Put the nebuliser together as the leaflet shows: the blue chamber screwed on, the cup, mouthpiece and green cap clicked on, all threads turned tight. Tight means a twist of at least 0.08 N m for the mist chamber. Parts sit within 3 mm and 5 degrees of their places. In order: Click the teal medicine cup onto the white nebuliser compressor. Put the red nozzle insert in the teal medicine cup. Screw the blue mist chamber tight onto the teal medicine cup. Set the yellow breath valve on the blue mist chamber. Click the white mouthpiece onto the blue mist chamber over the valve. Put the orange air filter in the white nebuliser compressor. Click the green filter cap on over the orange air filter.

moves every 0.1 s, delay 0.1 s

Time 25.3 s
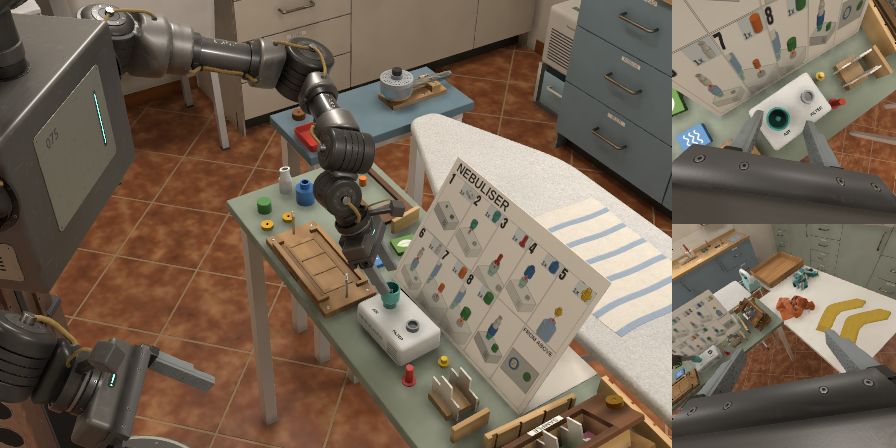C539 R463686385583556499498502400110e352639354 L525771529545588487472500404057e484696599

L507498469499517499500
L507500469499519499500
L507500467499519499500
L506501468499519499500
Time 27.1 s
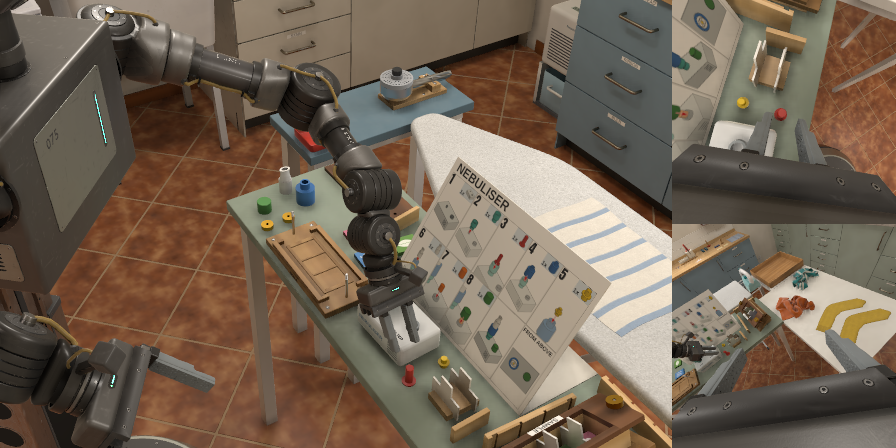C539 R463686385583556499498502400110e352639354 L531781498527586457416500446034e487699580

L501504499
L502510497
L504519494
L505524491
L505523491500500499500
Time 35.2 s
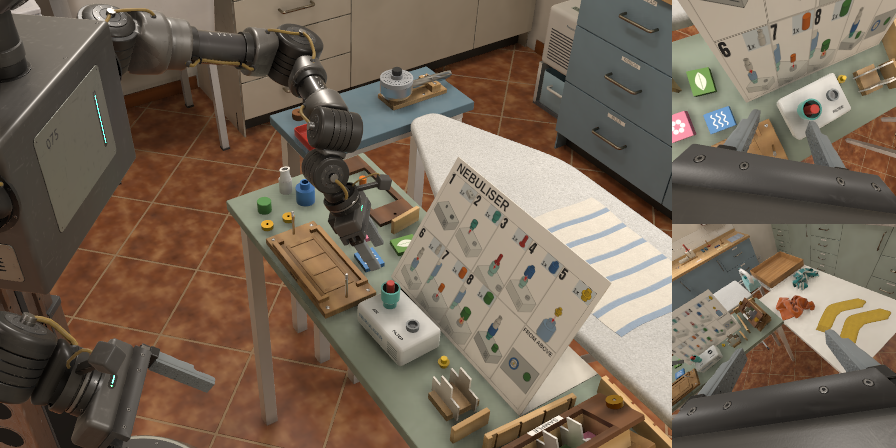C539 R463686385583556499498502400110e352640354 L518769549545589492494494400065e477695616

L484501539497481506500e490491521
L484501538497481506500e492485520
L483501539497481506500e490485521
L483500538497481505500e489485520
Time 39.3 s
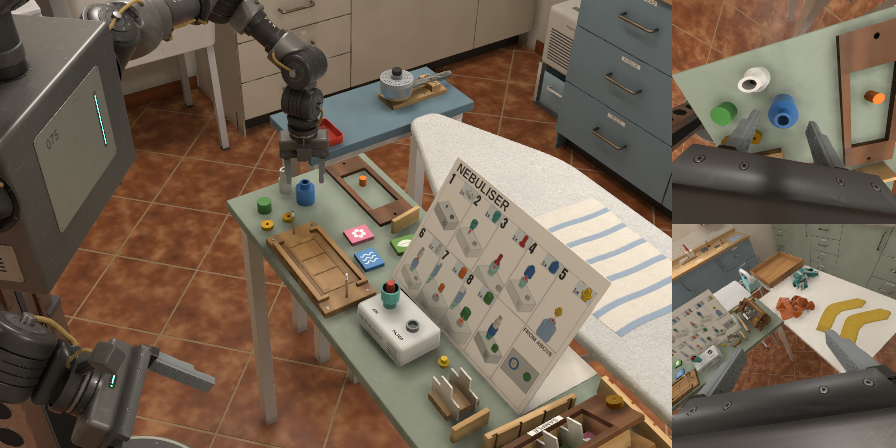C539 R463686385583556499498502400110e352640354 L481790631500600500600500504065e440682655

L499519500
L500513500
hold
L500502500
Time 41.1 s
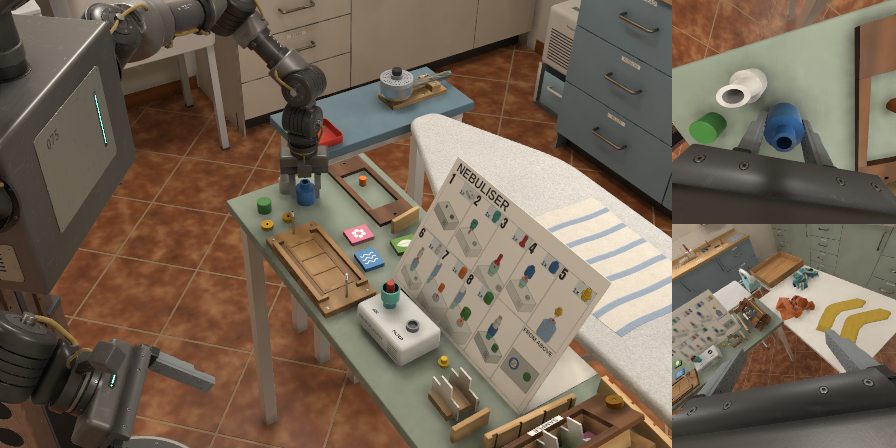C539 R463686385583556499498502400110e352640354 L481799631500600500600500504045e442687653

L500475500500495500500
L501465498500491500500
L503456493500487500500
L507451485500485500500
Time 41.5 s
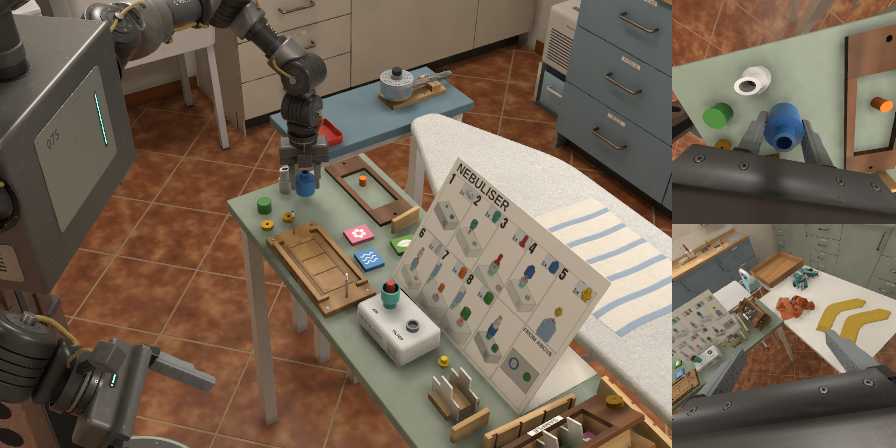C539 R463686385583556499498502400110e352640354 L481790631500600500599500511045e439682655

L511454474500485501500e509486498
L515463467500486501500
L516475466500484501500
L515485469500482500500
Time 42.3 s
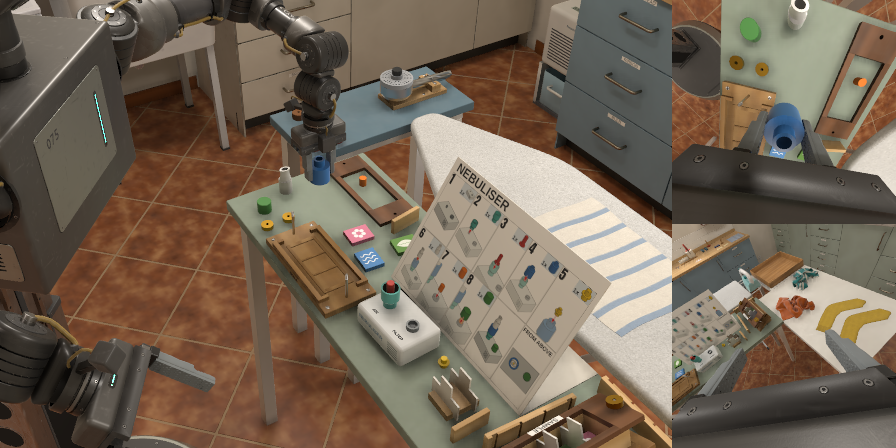C539 R463686385583556499498502400110e352640354 L491767608500600500584500555045e452678649

L524499448499483500500e544490463
L524500448499484500500e542494459
L523500448500484500500e539494457
L522499449500483500500e536497454
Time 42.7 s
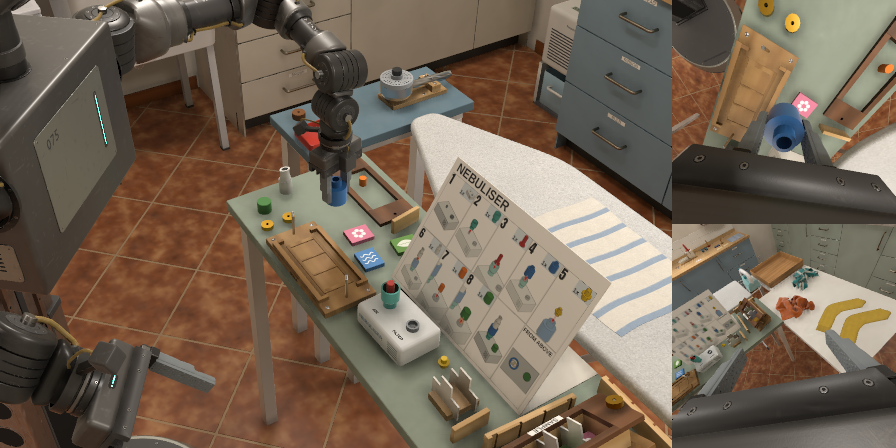C539 R463686385583556499497502400110e352640354 L502766586500600500566500575045e473674630

L523499449500483500500e531500455
L523500449500483500500e528499453
L523500449500484500500e527496449
L524499448500484499500e524497447
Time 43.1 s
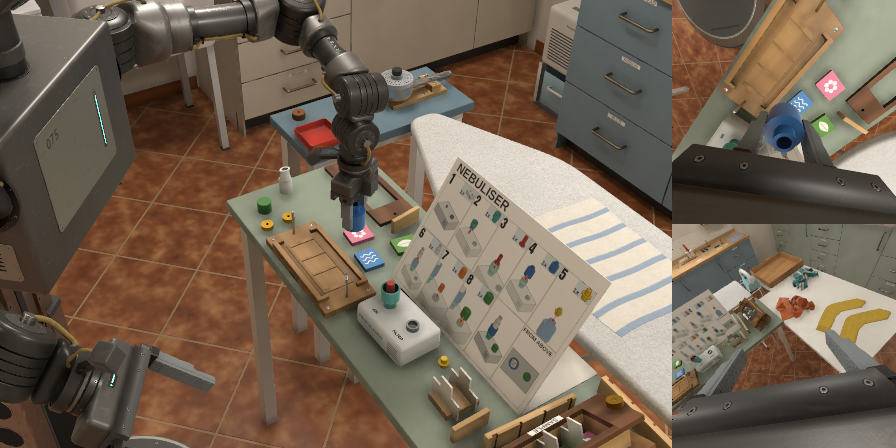C539 R463686385583556499498502400110e352640354 L510767567500600500549500587045e483674615

L524500447500484499500
L523500449499484499500
L521500452499485500500
L518499459500486500500
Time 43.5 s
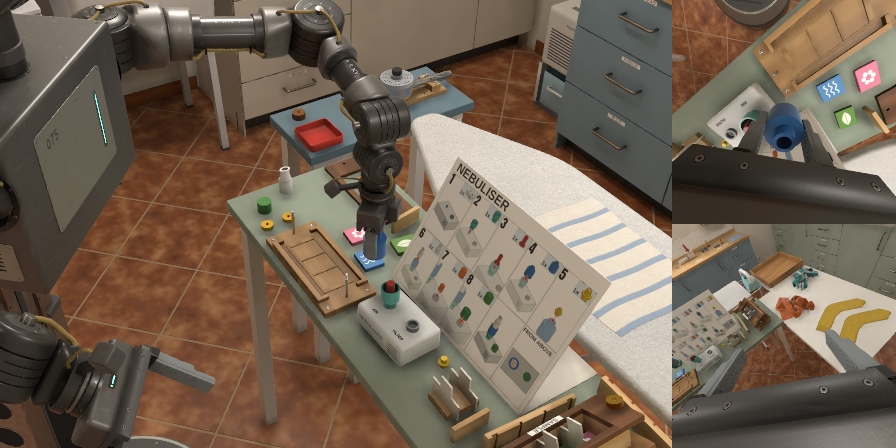C539 R463686385583556499497502400110e352640354 L521766544500600500525500597045e492675589

L513499470500490500500
L509499482500494499500
L504500492
L502500498
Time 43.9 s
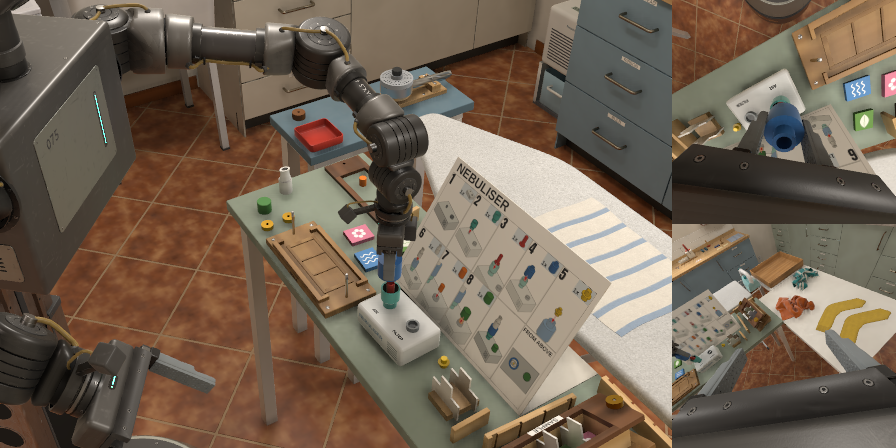C539 R463686385583556499498502400110e352640354 L526766532500600500513500599045e493676578

L500500500
hold
L500500500500499500500
hold
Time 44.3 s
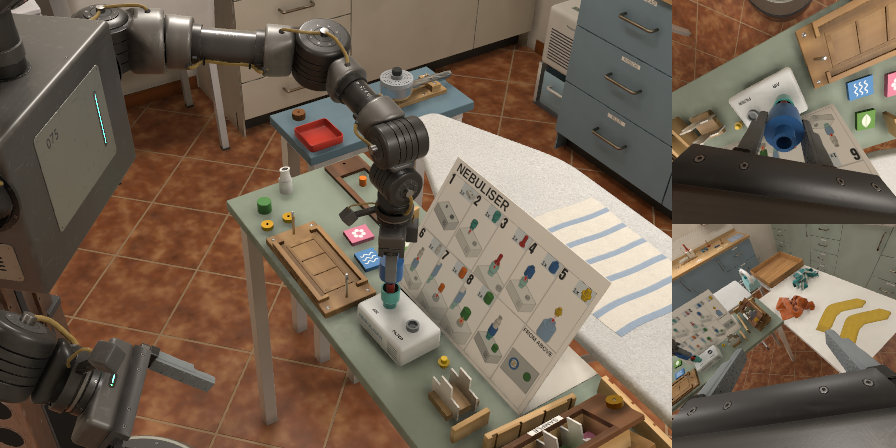C539 R463686385583556499498502400110e352640354 L526766532500600500513500599045e493676578

hold
hold
hold
L500502500
L500505500
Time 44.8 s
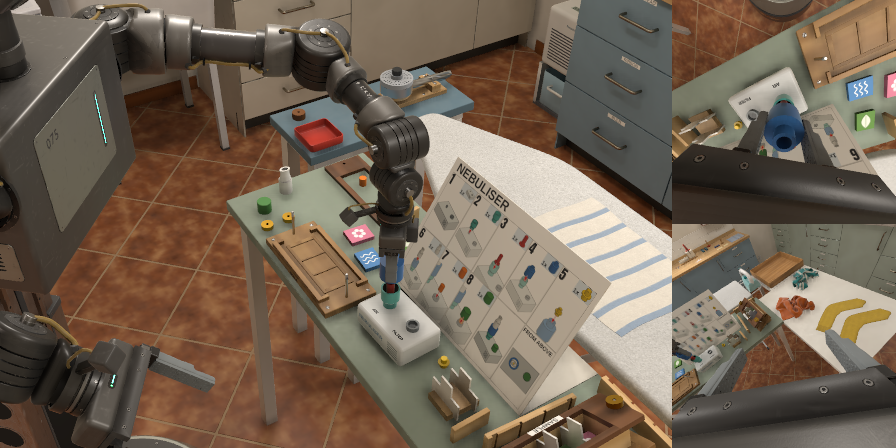C539 R463686385583556499498502400110e352640354 L526766532500600500512500599045e493676578

L500508499
L500510500
L500511500
L500511501
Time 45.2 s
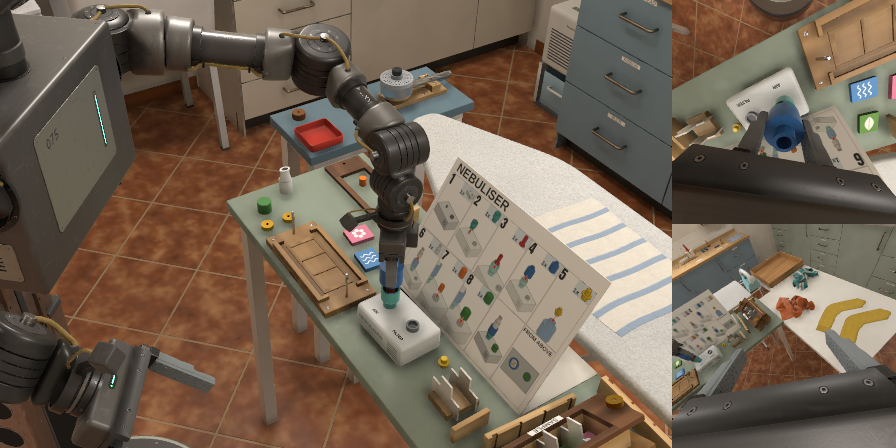C539 R463686385583556499498502400110e352640354 L526770532500600500512500599045e493678577

L500510500
L500508500
L500507500
L500506500
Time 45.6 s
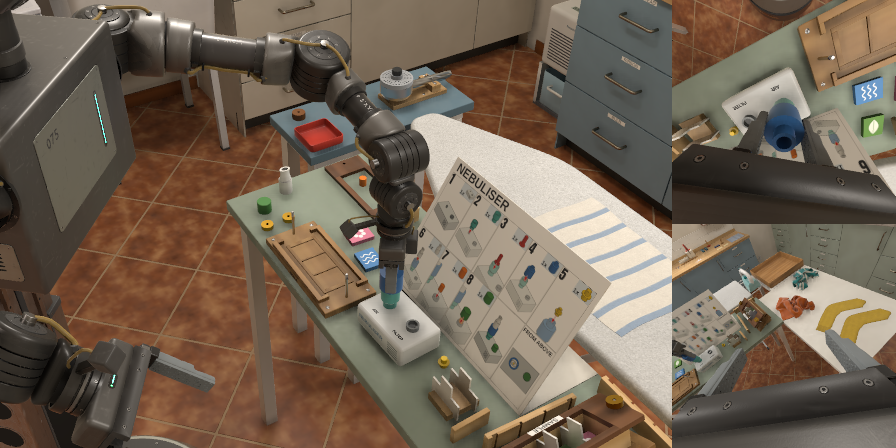C539 R463686385583556499498502400110e352640354 L526774532500600500512500599045e493680576

L500506500
L500505500
hold
hold
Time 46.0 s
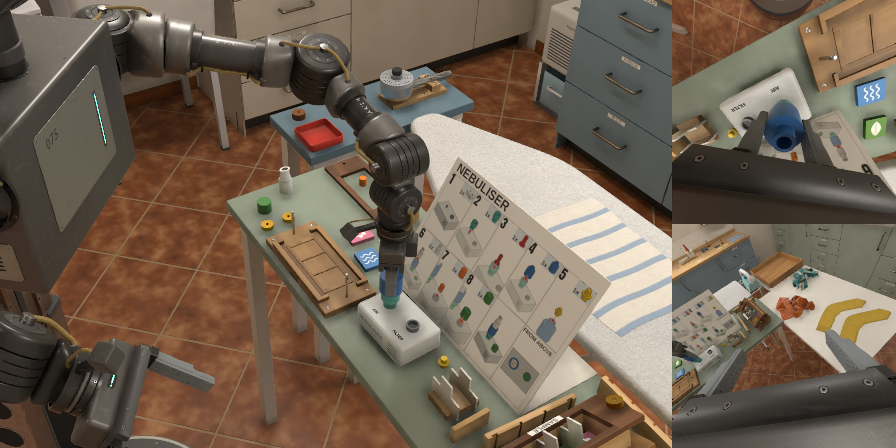C539 R463686385583556499498502400110e352640354 L526775532500600500512500599045e492682576

hold
L500503500500522500500e501493499
L500503500500544500500
L500503500500554500500
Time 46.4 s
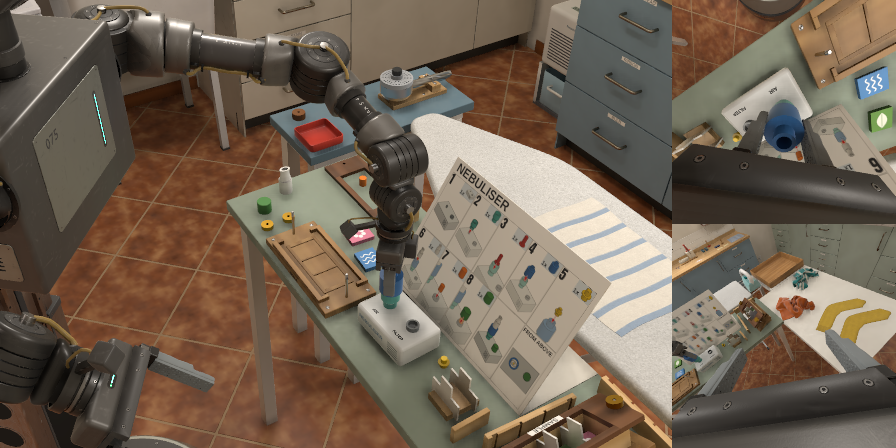C539 R463686385583556499498502400110e352640354 L526775532500600500530500595045e493681576

L500503500500556500500
L500503500500556500500e501487496
L500503500500556500500
L500503500500556500500
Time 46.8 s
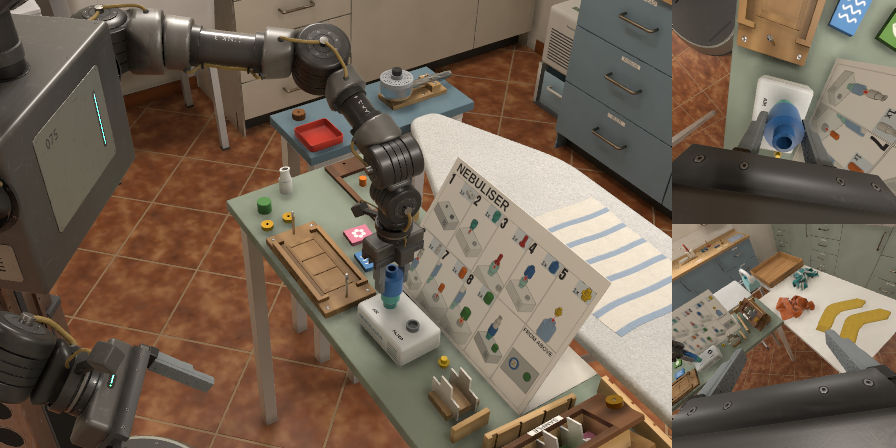C539 R463686385583556499498502400110e352640354 L526776532500600500588500547045e493676574

L500503500500556500500
L500503500500557500500
L500503500500556500500
L500503500500556500500e500499498
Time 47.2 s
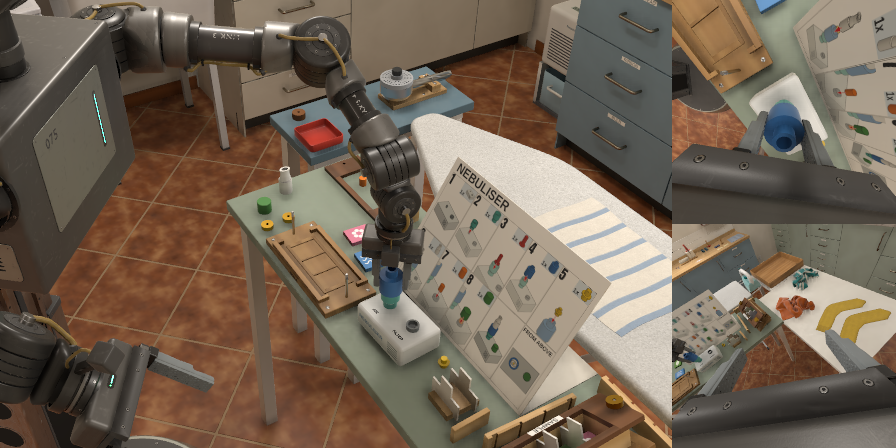C539 R463686385583556499498502400110e352640354 L526776532500600500596500472045e494671572

L500503500500556500500
L500503500500556500500e500502500
L500503500500557500500e500503500
L500503500500556500500e501505500
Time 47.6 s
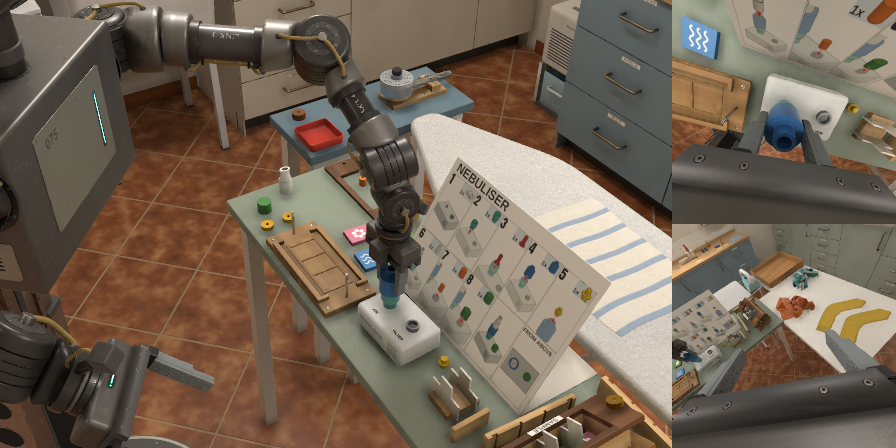C539 R463686385583556499498502400110e352640354 L526776532500600500549500413045e494670571

L500503500500556500500
L500503500500556500500e500501499
L500503500500556500500e500504501
L500503500500556500500
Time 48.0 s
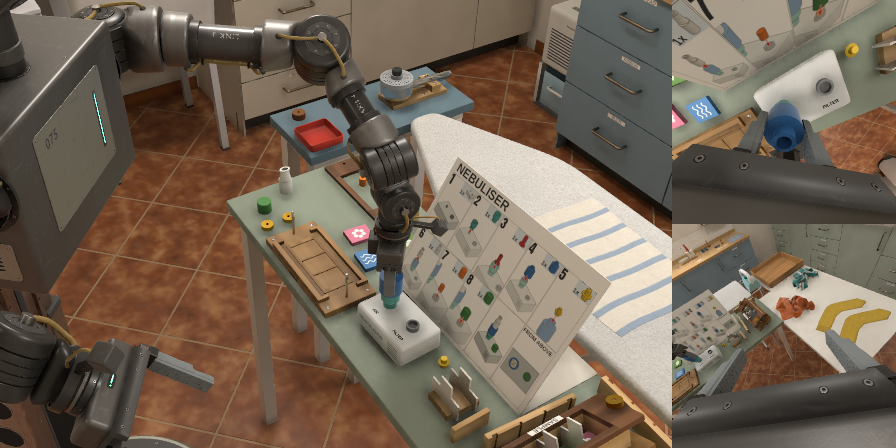C539 R463686385583556499498502400110e352640354 L526776532500600500473500404045e494670570

L500503500500556500500e501502498
L500503500500556500500e500503500
L501503500500556500500e501504499
Re500497501 L501503500500556500500e500501498
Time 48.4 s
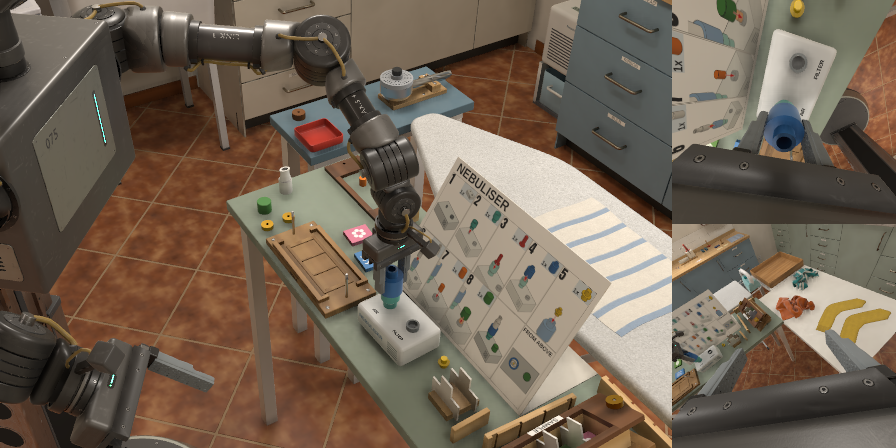C539 R463686385583556499498502400110e352640354 L526776532500600500413500450045e494670571

L500503500500556500500e501503499
L500503500500556500500e500502500
L501503500500556500500
L500503500500556500500e500494495
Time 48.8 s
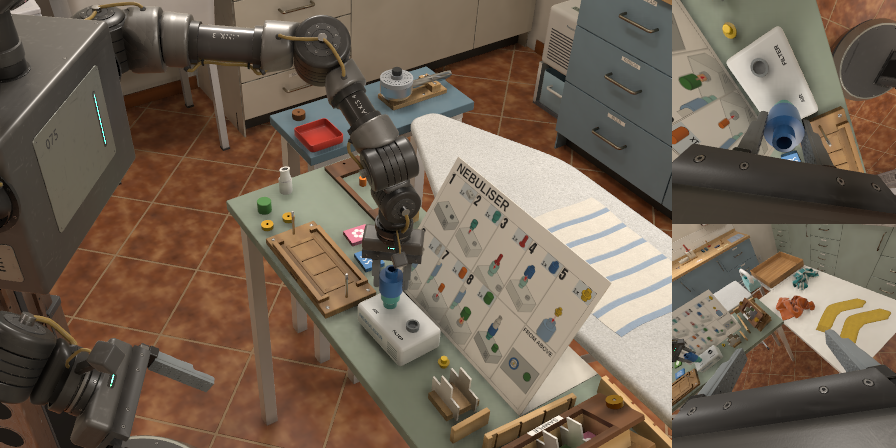C539 R463686385583556499498502400110e352640354 L526776532500600500403500526045e494670571

L500503500500552499500
L500503500500534500500
L500503500500515500500
hold
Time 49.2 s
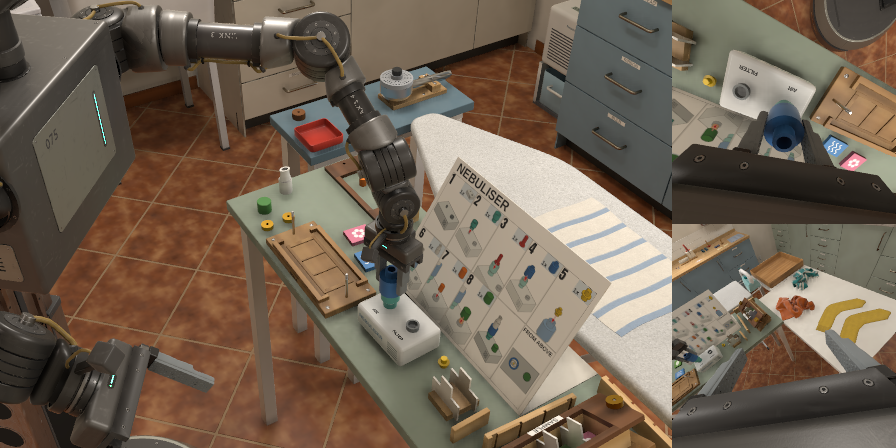C539 R463686385583556499498502400110e352640354 L526776532500600500434500575045e494667569

hold
L500503500500500500512
hold
hold
hold
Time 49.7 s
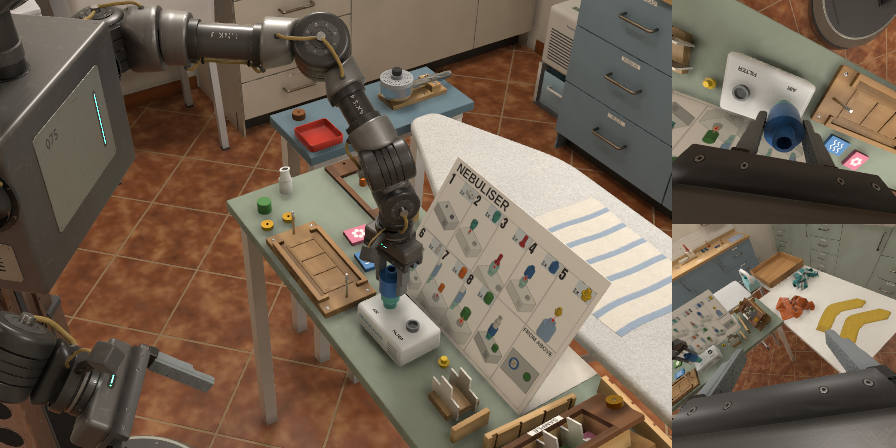C539 R463686385583556499498502400110e352640354 L526776532500600500435500576055e494667568

L501500500500496499500
L500499500500478499500
L499498500500459500500
L499498501500448500500
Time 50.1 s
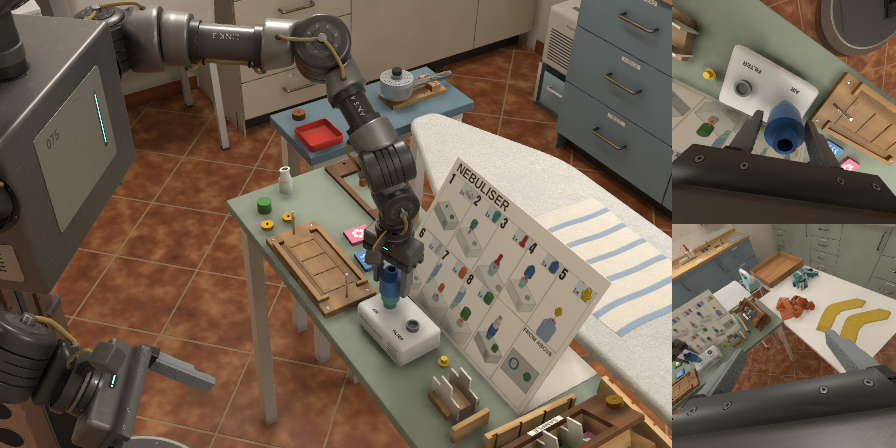C539 R463686385583556499498502400110e352640354 L526777532501600500421500561057e494668569

L500499501500446500500
L501499500500445500500
L500500500500445500500
L500499501500445500500
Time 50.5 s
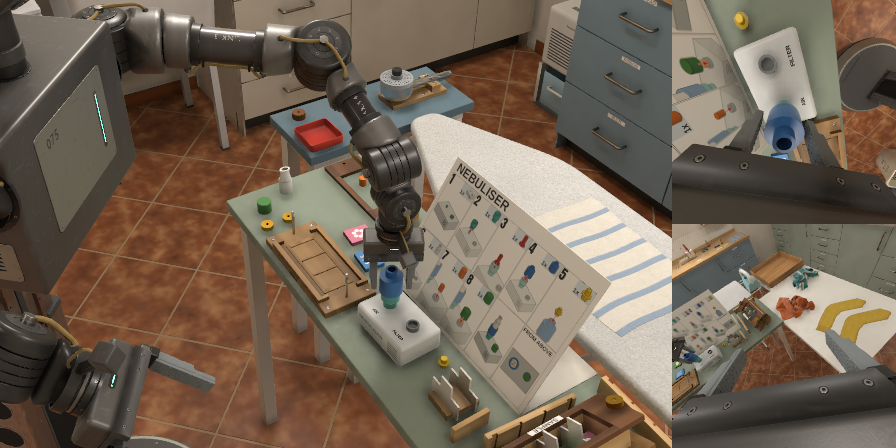C539 R463686385583556499498502400110e352640354 L526776532500600501400500490057e494673572

L499500501500444500500
L500500500500445500500
L500501500500445500500
L499500500500445500500
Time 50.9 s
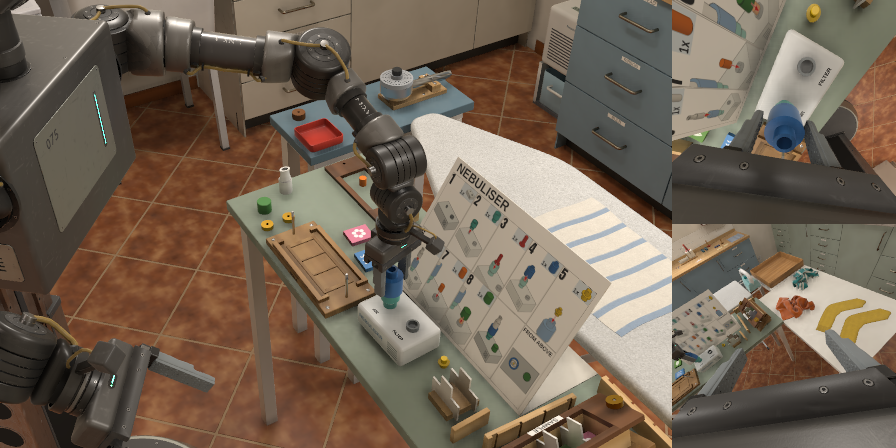C539 R463686385583556499498502400110e352640354 L526776532500600500436500423057e493678574

L499500500500445500500
L500500500500445500500
L500500500500445500500
L500500500500444500500e499504501
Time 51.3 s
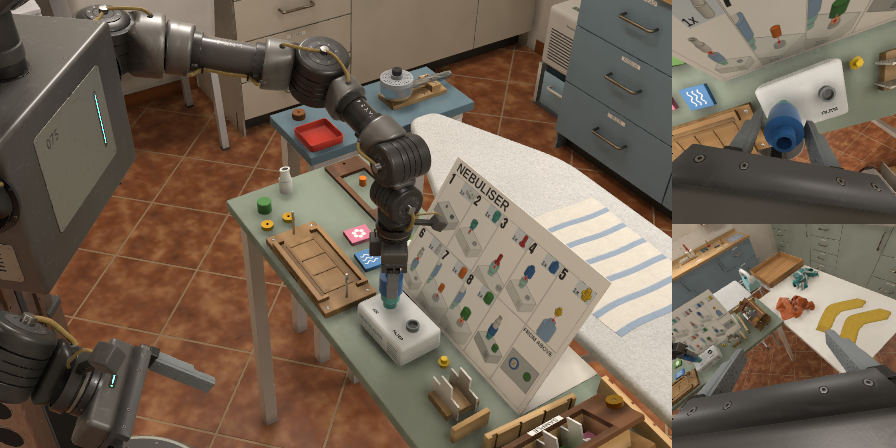C539 R463686385583556499498502400110e352640354 L526776532499600500508500400057e492683576

L500500500500445500500
L500500499500445500500e500500500
L499501500500445500500
L500499500500445500500e501498500
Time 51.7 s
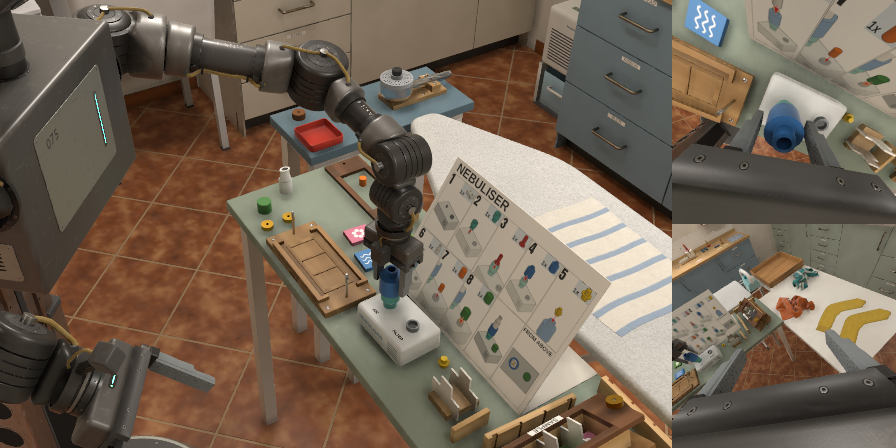C539 R463686385583556499498502400110e352640354 L526776532500600500576500435057e492685577

L500500500500445500500e501498499
L501499500500445500500e501497499
L500500500500445500500
L500500500500444500500e500500500
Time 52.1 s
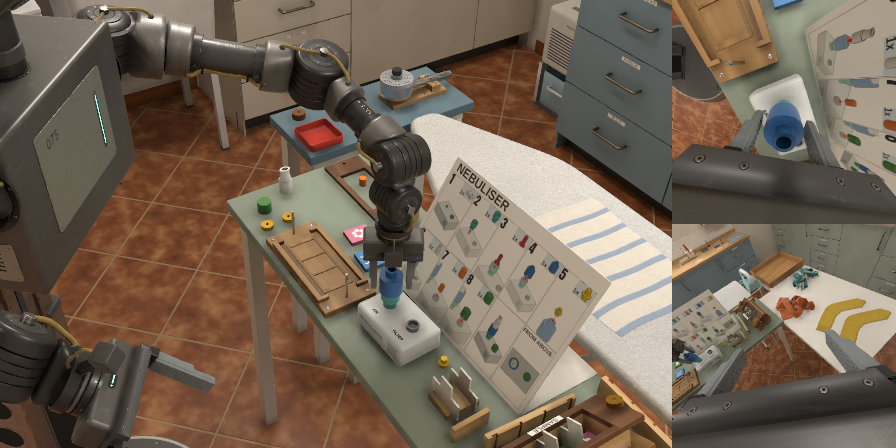C539 R463686385583556499498502400110e352640354 L526776532500600500600500507057e492685577

L499501500500445500500e500498500
L500499500500445500500e500498500
L500500500500445500500e500499499
L500500500500445500500
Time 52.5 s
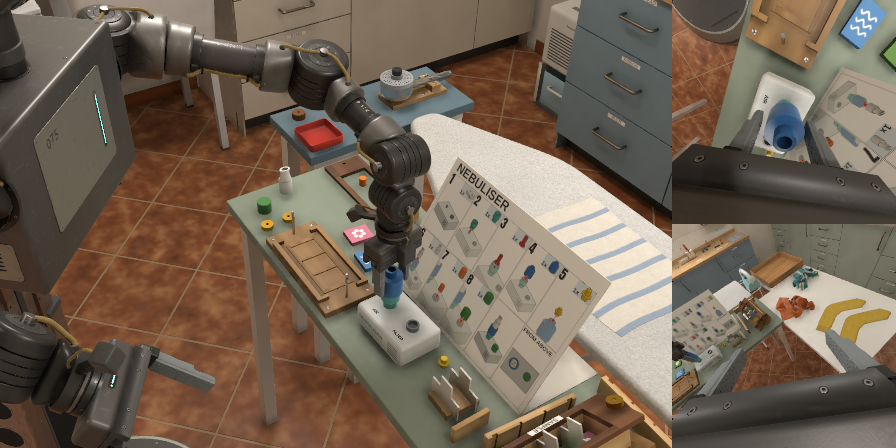C539 R463686385583556499498502400110e352640354 L526776532501600500566500575057e492685577

L500500500499449500500
L500500501499466500500e500504501
L501500501500486500500
hold
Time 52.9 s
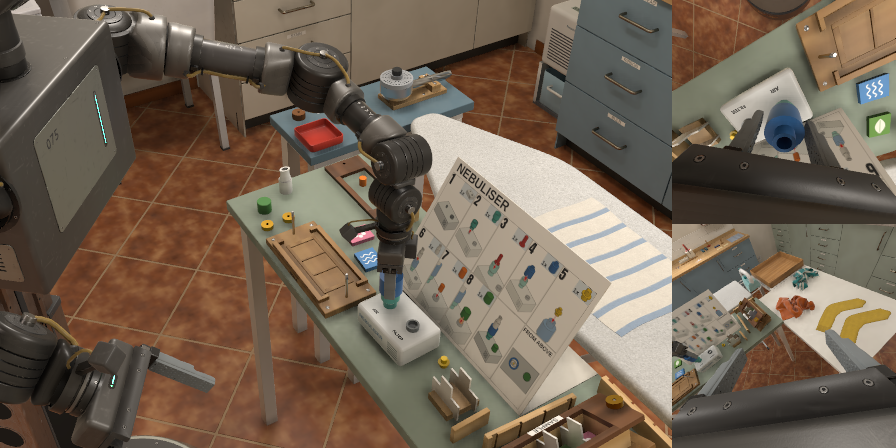C539 R463686385583556499498502400110e352640354 L526776532501600500514500599057e491687577

L499500500500500500460
L499500500500500500460
L500500500500500500460
hold
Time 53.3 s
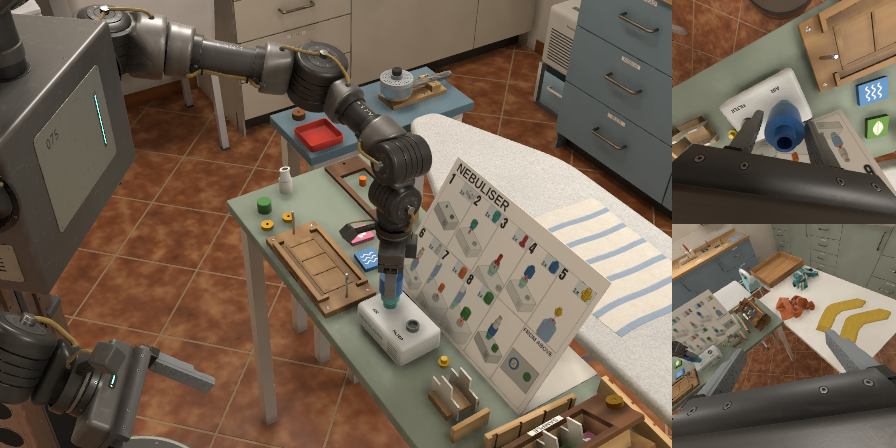C539 R463686385583556499498502400110e352640354 L526776532501600500513500599045e491686577

L500500500500501500460
L500500500500501500490
L500500500500500500490
L500500500500500500490
hold
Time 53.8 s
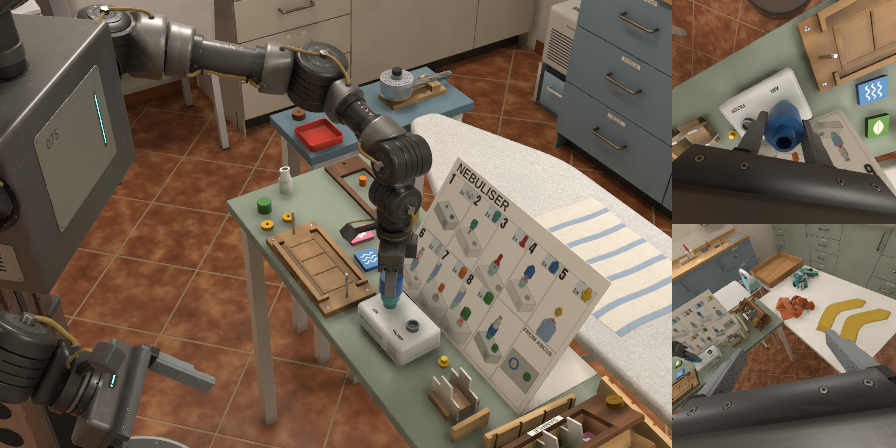C539 R463686385583556499498502400110e352640354 L526776532501600500513500599045e491686577

hold
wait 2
L500500500500521500500
L500501500500542500500
L500502500500553500500
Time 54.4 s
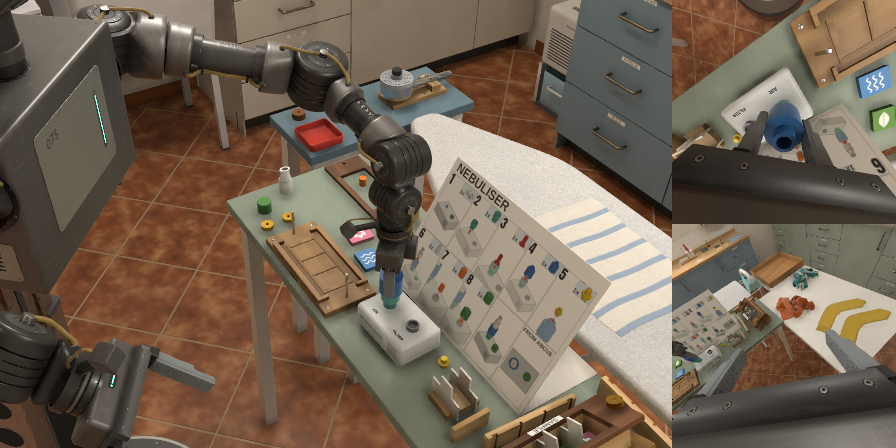C539 R463686385583556499498502400110e352640354 L526776532500600500531500595045e491686577

L500502500500555500500
L500502500500555500500e503488496
L500502500500555500500
L500502500500555500500
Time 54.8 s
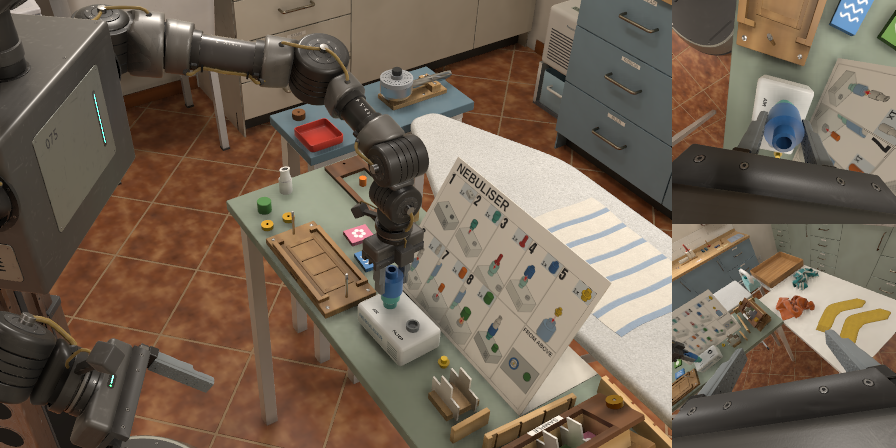C539 R463686385583556499498502400110e352640354 L526776532500600499592500538045e493680575

L500502500500555500500
L500502500500555500500
L500502500500555500500e502487493
L500502500500554500500
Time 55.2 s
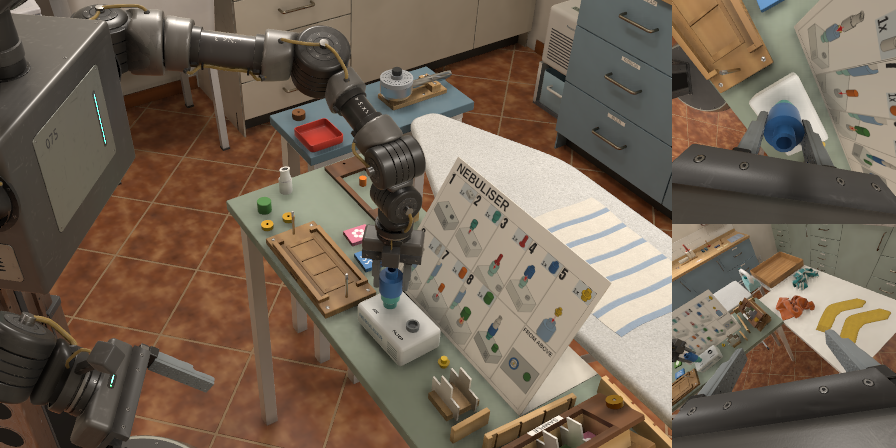C539 R463686385583556499498502400110e352640354 L526776532500600499593500463045e493676574

L500502500500555500500
L500502500500554500500
L500502500500554500500
L500502500500555500500e500495496
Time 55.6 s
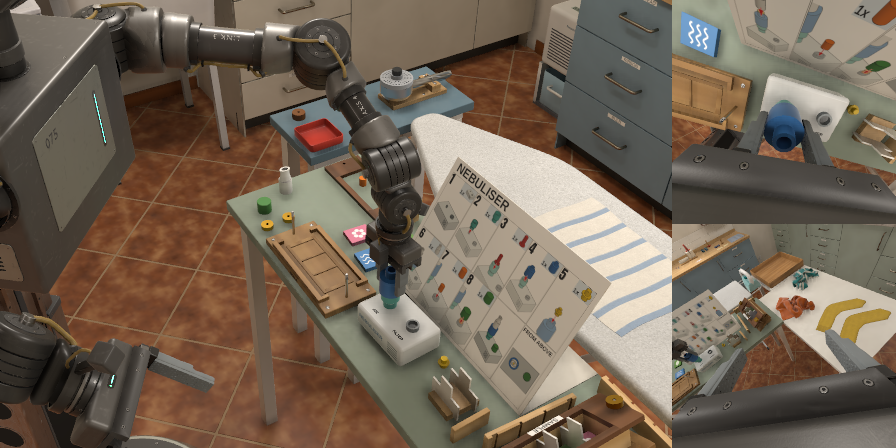C539 R463686385583556499498502400110e352640354 L526776532499600500542500409045e494671571

L500502500500555500500e500499498
L500502500500555500500e500503500
L500502500500554500500
L500502500500554500500e500501499
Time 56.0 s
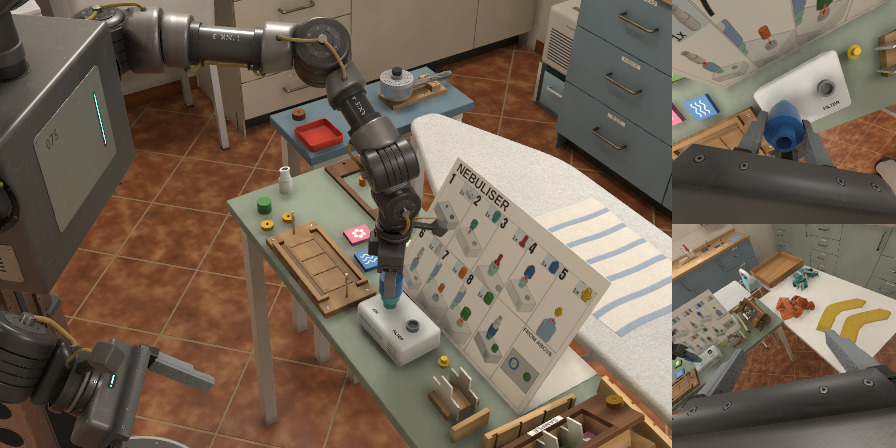C539 R463686385583556499498502400110e352640354 L526777532499600500476500403045e494671570

L501502500500553500500e500504500
L501502500500546500500
L501502500500538500500e500500498
L500502500500530500500
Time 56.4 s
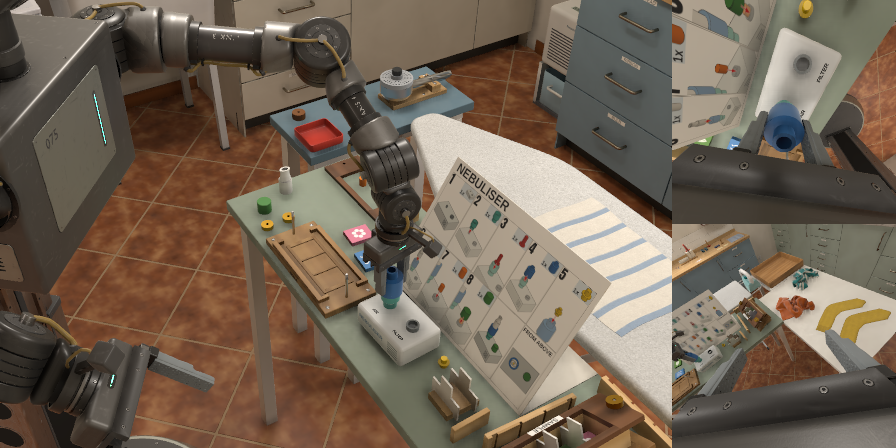C539 R463686385583556499498502400110e352640354 L526777532500600501416500445045e494670570

L500502500500523500500e499502502
L500502500500515500500
hold
L499502501
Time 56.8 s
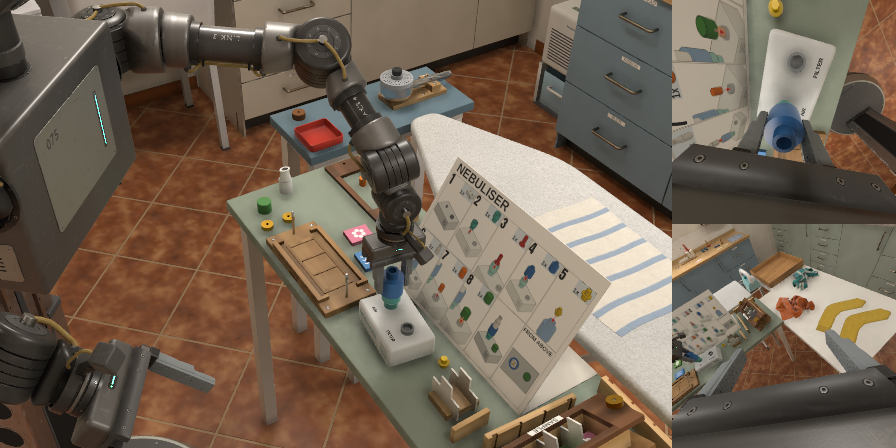C539 R463686385583556499498502400110e352640354 L526777532500600501407500463045e494671570

hold
hold
L499502501500502500519
hold
hold
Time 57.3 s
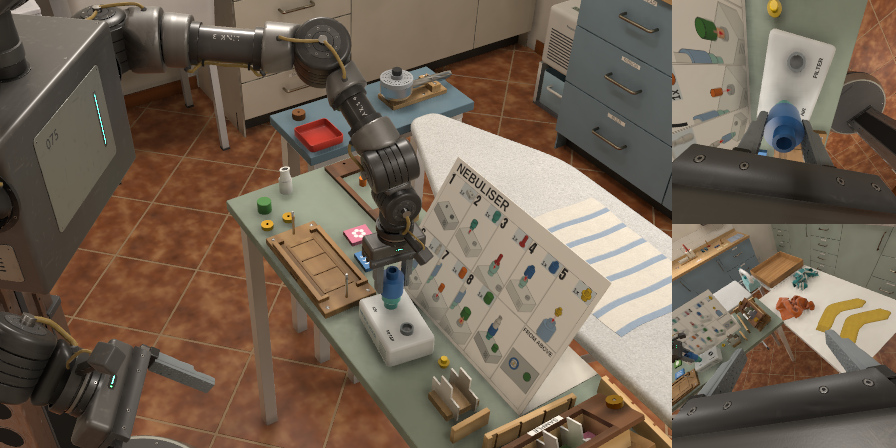C539 R463686385583556499498502400110e352640354 L526777532500600501407500464052e494671570

hold
L500496500
L500490500
L500480499
